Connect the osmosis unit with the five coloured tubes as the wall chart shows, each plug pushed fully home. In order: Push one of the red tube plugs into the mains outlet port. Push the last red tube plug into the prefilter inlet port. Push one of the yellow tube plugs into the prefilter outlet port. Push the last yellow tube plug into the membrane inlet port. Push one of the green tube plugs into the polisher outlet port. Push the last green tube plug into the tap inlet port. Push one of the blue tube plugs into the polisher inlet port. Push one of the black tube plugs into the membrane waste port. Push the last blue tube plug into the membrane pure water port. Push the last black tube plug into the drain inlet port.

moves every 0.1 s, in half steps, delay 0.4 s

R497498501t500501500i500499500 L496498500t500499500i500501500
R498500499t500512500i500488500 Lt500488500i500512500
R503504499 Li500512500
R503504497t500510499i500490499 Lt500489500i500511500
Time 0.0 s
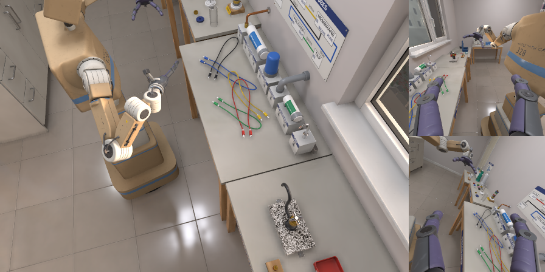C559 R443725479506527596590457506126t500426646i500574647e399740388 L415727580520517404402496479126t500575646i500426647e344725644

Rt500507499i500490499 Lt500493500i500511500
Rt500506500i500489500 L498496499t500494500i500511500
Rt500506500i500488500 Lt500495500i500511500
Rt500506500i500488500 Lt500495500i500511500
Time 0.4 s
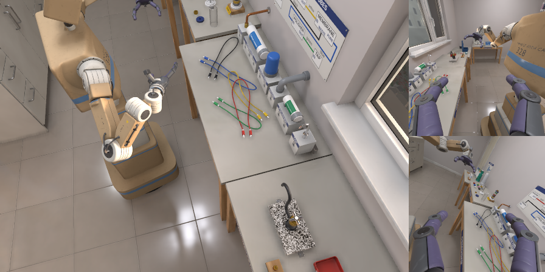C559 R444726478506526596590457506107t500438646i500562647e399740388 L415727580520517404402496479108t500562646i500438647e344725644

Rt500507500i500488500 Lt500493500i500511500
Rt500508500i500488500 Lt500492500i500511500
R494494500t500508500i500488500 L494496500t500492500i500511500
Rt500508500i500488500 Lt500492500i500512500
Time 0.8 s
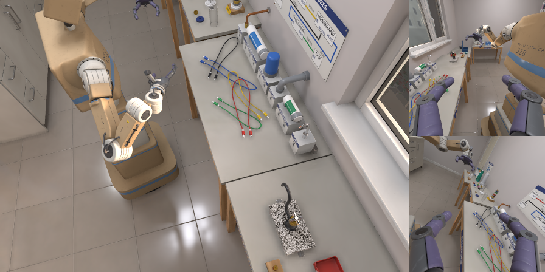C559 R444726478506526596590457506086t500445646i500548647e399740388 L415727580520517404402496479087t500555646i500451647e344725643

R496496500t500508500i500488500 Lt500492500i500512500
Rt500508500i500488500 Lt500492500i500512500
Rt500511500i500489500 Lt500489500i500512500
Rt500512500i500495500 Lt500488500i500506500
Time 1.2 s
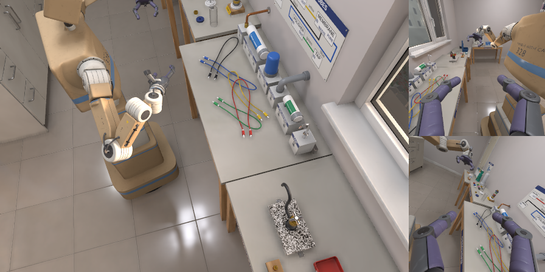C559 R443726478506527596590457506063t500455646i500534647e399740388 L415727580520517404402496479064t500545646i500464647e344725644

R497498501t500512500i500496500 Lt500488500i500505500
R500500504499500497500t500512500 Lt500488500
R506504507500500494500t500506498i500488496e511502504 Lt500493498i500513496
R511508511499498491500t500502500i500499500e516506508 Lt500497500i500501500
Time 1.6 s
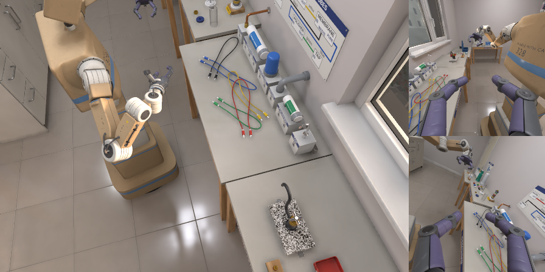C559 R443726478506527596590457506038t500468646i500522647e399740388 L415727580520517404402496479039t500533647i500477647e344725644

R515514516498498489500t500507498i500491497e521506512 Lt500498500
R520520521496498483500t500500501i500505502e525506514
R525526525495498481500t500501501e528506515
R527530530491496477500e534506517 Li500499500
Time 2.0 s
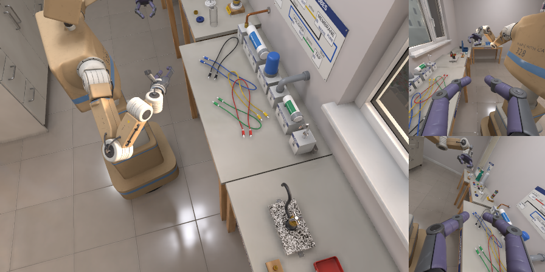C559 R445727480506527596588453507021t500478645i500515645e401741389 L415727580520517404402496479021t500522646i500485645e344725644

R528538534488496476500e539504521
R527544536485494473500e540502524
R527550536482492469500e542496525
R527556536477490465500e543496527
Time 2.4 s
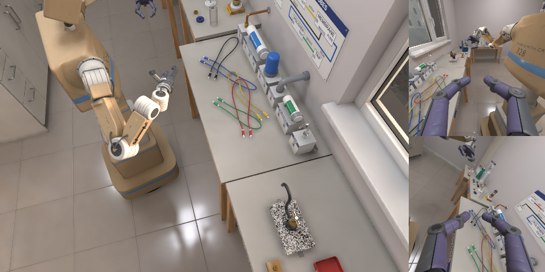C559 R451734485508530595581442512023t500479646i500519647e407742392 L415727580520517404402496479024t500521646i500480647e344725644

R526562533472486461500e547492529
R525566529468484460500e547488529
R526570523464482459500e545484528
R527572514460478455500e546478531
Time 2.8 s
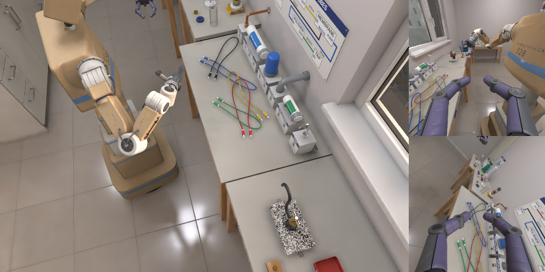C559 R458745493509541591565428525024t500480646i500520647e416742397 L415727580520517404402496478024t500521646i500480647e344725644

R527572502455476455500e542478529
R530570490453476454500e541474528
R532566478451474455500e538470525
R536560467450472457500e534468524
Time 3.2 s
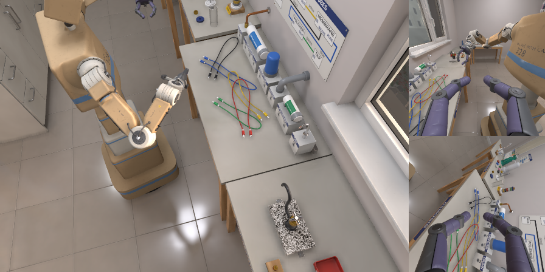C559 R464761498512560579535423553024t500480646i500520647e425739403 L415727580520517404402496479024t500521646i500480647e344725644

R538552457449470459500e531468525
R539544449449472461500e526470521
R540534445449474465500e524470520
R540526440449474470500e523472519
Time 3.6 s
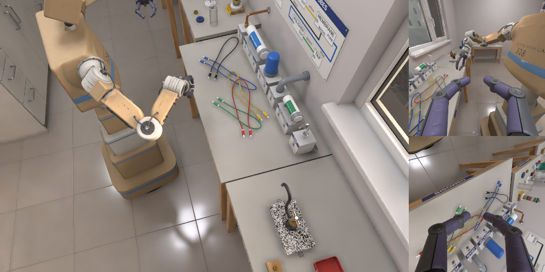C559 R473777493521579557499442581024t500480646i500520647e433733408 L415727580520517404402496479024t500521646i500480647e344725644

R538518440454476474500e518472515
R536510441457480477500e515476512
R529504447464484482500e512476509
R523500455470486484500e509482510
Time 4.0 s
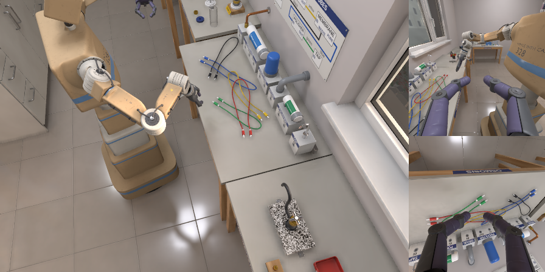C559 R482785481534589531470479593024t500480646i500520647e438726411 L415727580520517404402496479024t500521646i500480647e344725644

R518496464476490489500e507488509
R512496475484494492500e505494508
R505498487491496496500e505496508 L496498499
hold
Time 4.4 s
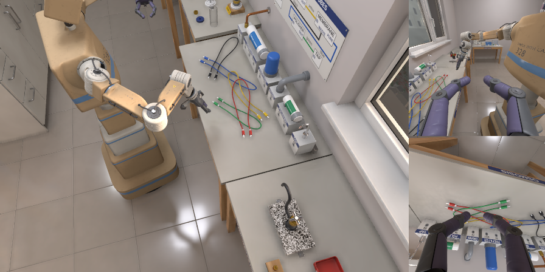C559 R490787468544589511456510589024t500480646i500520647e439721412 L415727580520517404402496479024t500521646i500480647e344725644

R498496499
hold
hold
hold
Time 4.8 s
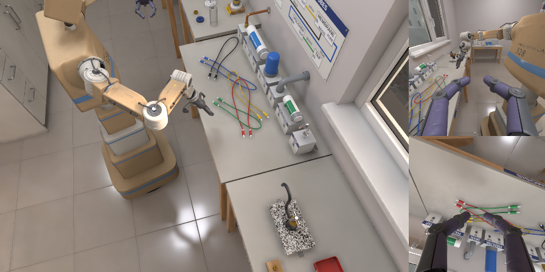C559 R492787465546589506453519586024t500480646i500520647e440719412 L415727580520517404402496479024t500521646i500480647e344725644

B502499497
B506497492
B511495486
B516493480
B520491474
B525488468
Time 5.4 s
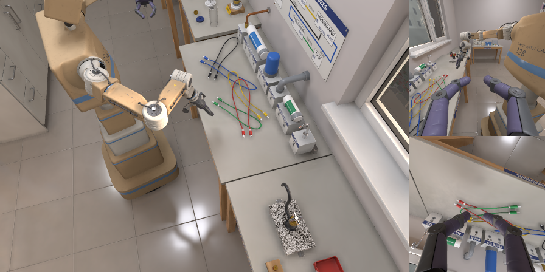C559 R492787464546588505454519587024t500480646i500520647e440719411 L416727580520517404402496479024t500521646i500480647e346725644

B528487464
B532485459
B534484456
B537482452
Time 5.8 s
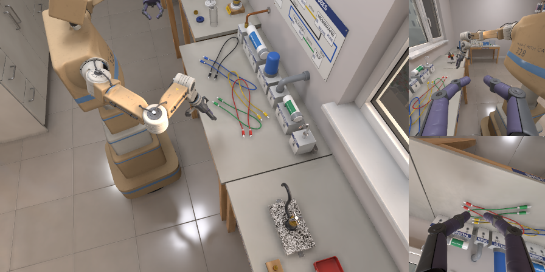C559 R497787454546589502460519590024t500480646i500520647e442719404 L429727575513517402401496486024t500521646i500480647e366725643

B540480448
B542479445
B543478444
B544478442
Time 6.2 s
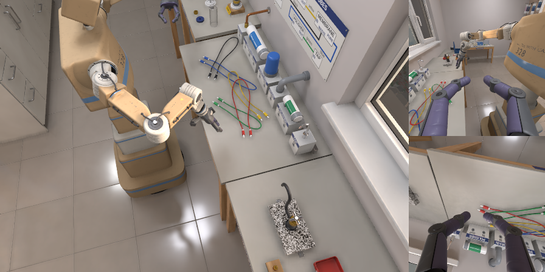C559 R504787435546589496471519594024t500480646i500520647e443719392 L451727564501517402400496498024t500521646i500480647e399725639

B544478443
B544478443
B545478442
B542480445
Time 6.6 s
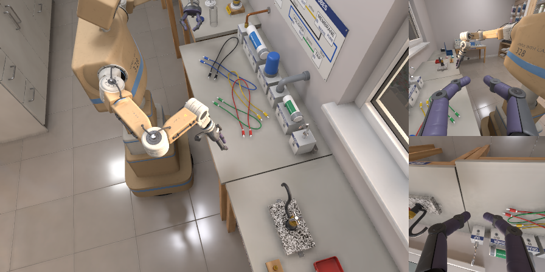C559 R509787408545589489487519597024t500480646i500520647e442719376 L479727544485517403401496515024t500521646i500480647e440725626

R497498501498500499500 B541480446
B540480448
B537481452
B534483455
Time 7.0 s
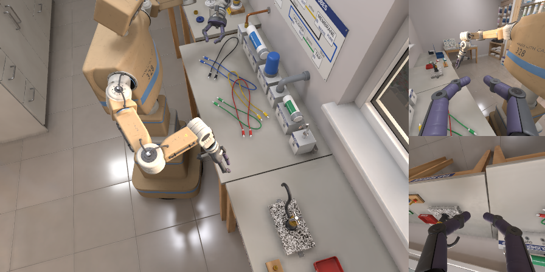C559 R511787380543589481504519598024t500480646i500520647e438719360 L504727519468517407405495532024t500521646i500480647e479725608

B530486460
R494494504 B528487464
B525488469
B520490474
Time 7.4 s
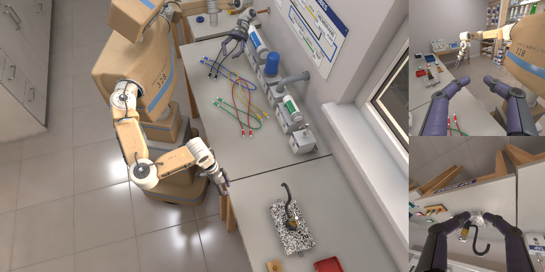C559 R508787358540588475518519597024t500480646i500520647e434720350 L520727496456517412410496544024t500521646i500480647e504725591

B515493480
B511496487
B506498492
hold
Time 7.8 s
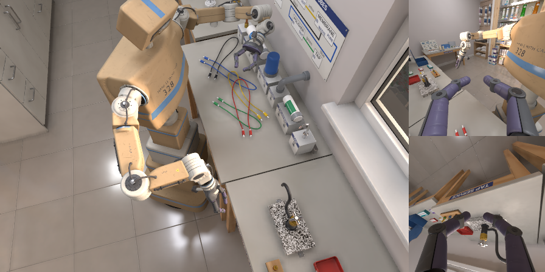C559 R503787339536588470529519594024t500480646i500520647e428719339 L531727475445517418416496555024t500521646i500480647e528725569

hold
hold
hold
R500498500
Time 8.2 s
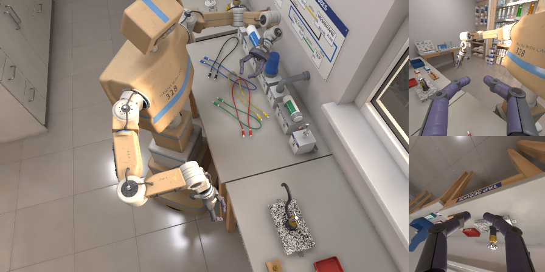C559 R501787334535588469532519593024t500480646i500520647e427719337 L534727469442517420418496558024t500521646i500480647e533725564

hold
hold
hold
R497504501e504516501 L497506501e504510491
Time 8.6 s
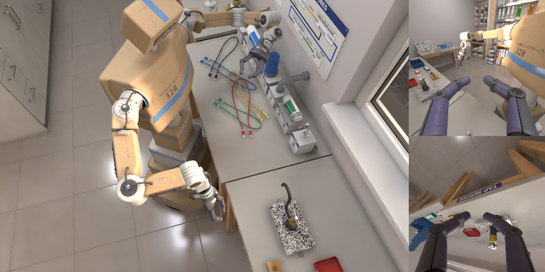C559 R501787334535588469532519593024t500480646i500520647e427720337 L534727469443517420418496558024t500521646i500480647e533725564

R497520501e505540504 L497520501e504532484
R499538502e505560504 L497536501e505550481
R499546502e505568504 L497546501e505558482
R497548501e503566503 L497550501e504558484
R497546503e504558501 L497548503e504556484
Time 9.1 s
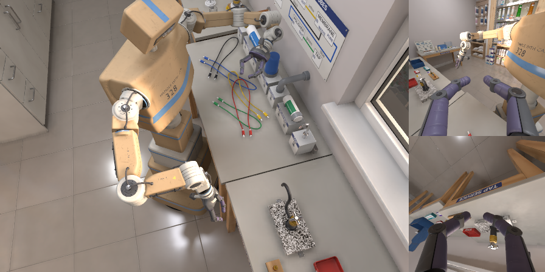C559 R501787334535588469532519593024t500480646i500520647e427721337 L534728469443517420418496558024t500521646i500480647e533726564

R499534502e506544500 L497534503e504548484
R499520502e506530500 L496518500e506536485
L496504500e504516489
hold
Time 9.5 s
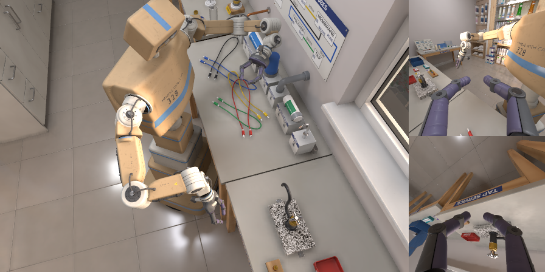C559 R501799334535588469532519593024t500480646i500520647e427737338 L534739469443517420418496558024t500521646i500480647e533742560

hold
hold
hold
L497514501498502493500
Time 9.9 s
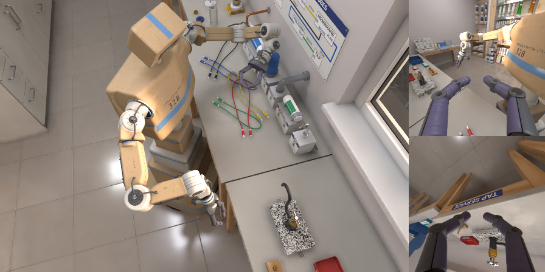C559 R501803334535588469532519593024t500480646i500520647e427741338 L534743469443517420418496558024t500521646i500480647e534747559

L498530499498504482500e499486508
L498544495496508460500e504464517
L498552495492512441500e506456517
L498554495492518433500e507460505
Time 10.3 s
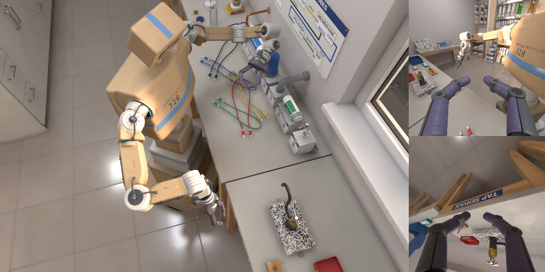C559 R501803334535588469532519593024t500480646i500520647e427741338 L534745469442518420419498558024t500521646i500480647e534747559

L498556495494522431500
L498556495495526434500
L498554495495528436500
L498554495496532437500
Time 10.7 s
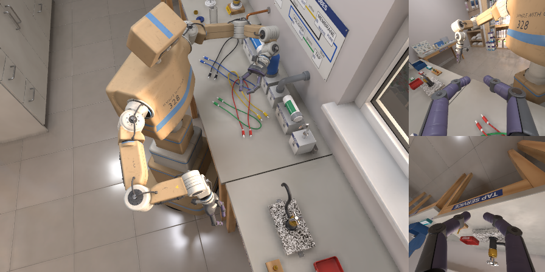C559 R501803334535588469532519593024t500480646i500520647e427740338 L534754467445532423426524563024t500521646i500480647e534742562

L496552494498534439500
L496554494499536440500
L497554492501540441500
L497554492502544443500
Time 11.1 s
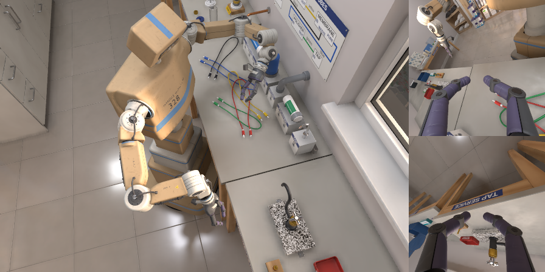C559 R501803334535588469532519593024t500480646i500520647e427741338 L535769466453557433467559574024t500521646i500480647e537735559

L498556493504546446500
L498556493507548449500e508474456
L496556494508550452500e510470450
L496554494510552452500e505480448
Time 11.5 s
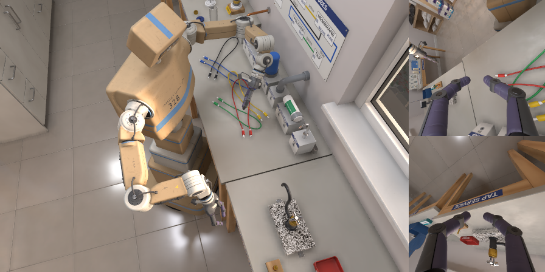C559 R501803334535588469532519593024t500480646i500520647e427741338 L534782464463575445517563576024t500521646i500480647e538733552

L496556494511554455500e503492441
L498556493514556458500e500492434
L498558493517558461500
L497556492518558464500
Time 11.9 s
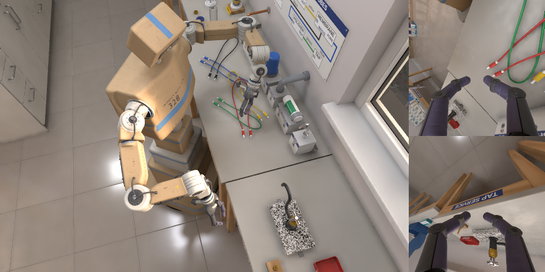C559 R501803334535588469532519593024t500480646i500520647e427740338 L535795463476589461564545562024t500521646i500480647e540728543

L497556490519558467500
L497550490519552473500
L497544490517542479500
L498532495509526486500
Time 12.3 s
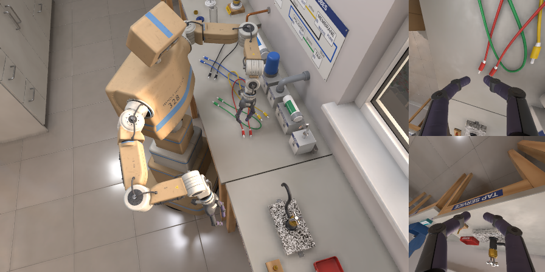C559 R501803334535588469532519593024t500480646i500520647e427740338 L535808461490597479594516531024t500521646i500480647e539727528

L499518497
L499508502
hold
hold
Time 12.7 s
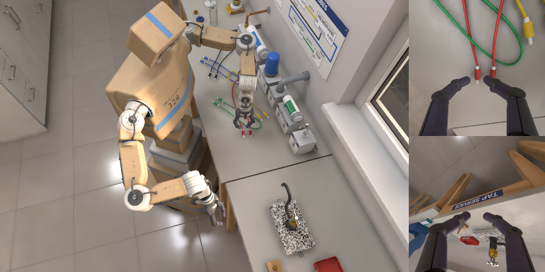C559 R501803334535588469532519593024t500480646i500520647e427740338 L535818459501600492600499501024t500521646i500480647e536729514

hold
L496510500502500501500
L493522502
L493528502
L495528502
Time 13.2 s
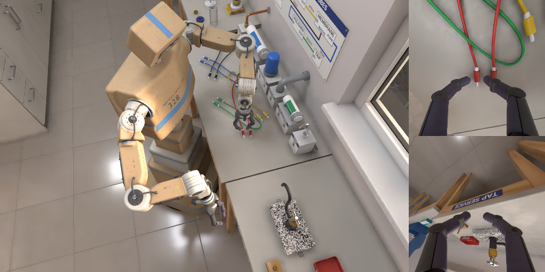C559 R501803334535588469532519593024t500480646i500520647e427740338 L535820459501600492600499500024t500521646i500480647e536730514

L497524503
L497516503
L499508504
L499508504
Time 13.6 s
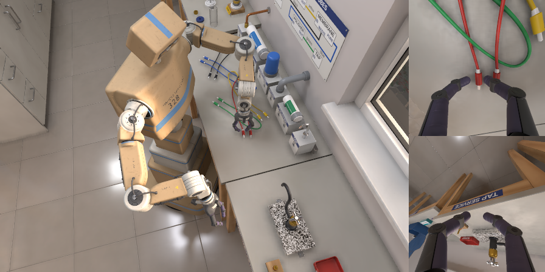C559 R501803334535588469532519593024t500480646i500520647e427740338 L534825459501600493600499500024t500521646i500480647e535734512

Lt500495500i500504500
hold
Lt500495500
Lt500495500i500504501
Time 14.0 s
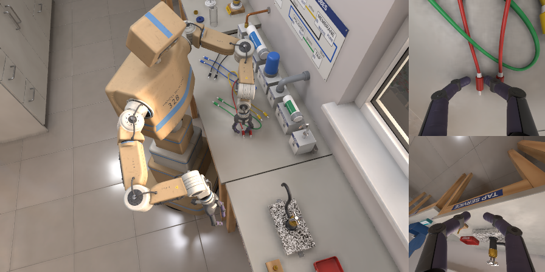C559 R501803334535588469532519593024t500480646i500520647e427740338 L534827459501600493600499500024t500521646i500480646e535735512

Lt500495500
Lt500495500i500504501
Lt500495500i500504501
Lt500499500i500505500
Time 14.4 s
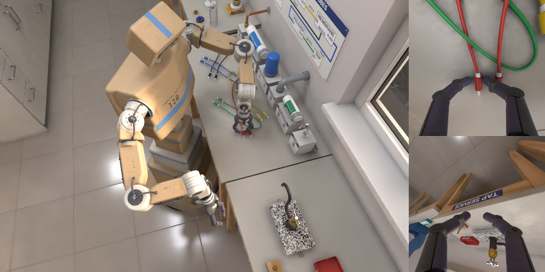C559 R501803334535588469532519593024t500480646i500520647e428740338 L535827459502600493600498501018t500518646i500483646e535735512

Lt500492497i500510496
Lt500478489i500529484
Lt500467479i500543468
Lt500465477i500545464
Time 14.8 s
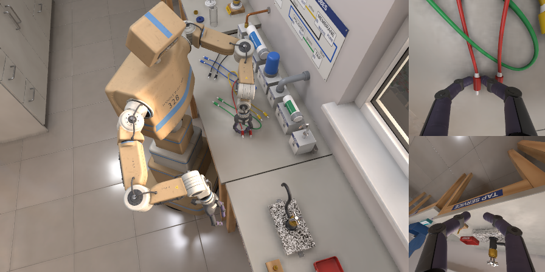C559 R501803334535588469532519593024t500480646i500520647e428740338 L534827458502600493600498500012t500515647i500486647e535735512

Li500545465
Lt500467479
hold
hold
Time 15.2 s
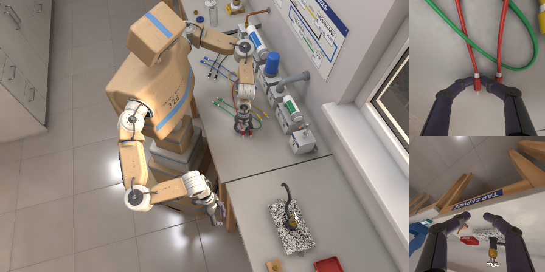C559 R501803334535588469532519593024t500480646i500520647e427740338 L535828458502600493600498500007t500513645i500489645e535735512

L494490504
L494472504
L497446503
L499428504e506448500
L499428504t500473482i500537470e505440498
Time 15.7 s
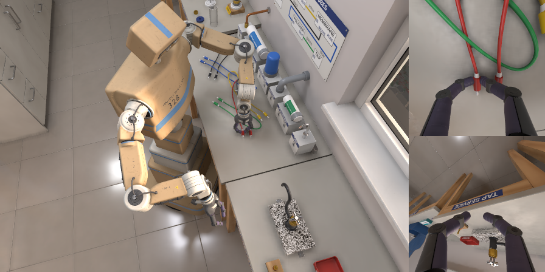C559 R501803334535588469532519593024t500480646i500520647e427740338 L534827459501600493600499500007t500512645i500489645e535735512

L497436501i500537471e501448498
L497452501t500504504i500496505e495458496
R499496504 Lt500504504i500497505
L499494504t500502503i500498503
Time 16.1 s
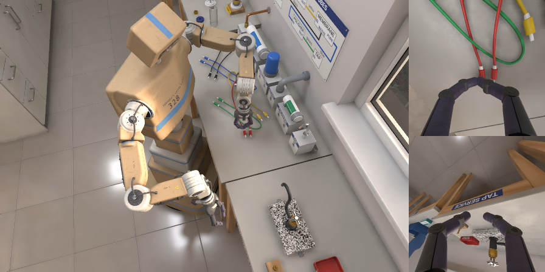C559 R501803334535588469532519593024t500480646i500520647e427741338 L534815459502600493600499500000t500506642i500496642e536725513

Lt500497501i500502501
Lt500500501i500497500
L500510504500498500500t500512500i500487500
L502526505500494500500
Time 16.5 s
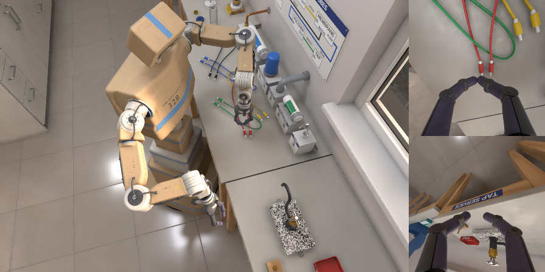C559 R501803334535588469532519593024t500480646i500520647e427740338 L534809459501600493600499500000t500509646i500493646e536719513

L504536506498490499500
L506542507498484499500
L505536508498486499500
L502524505
L500510504
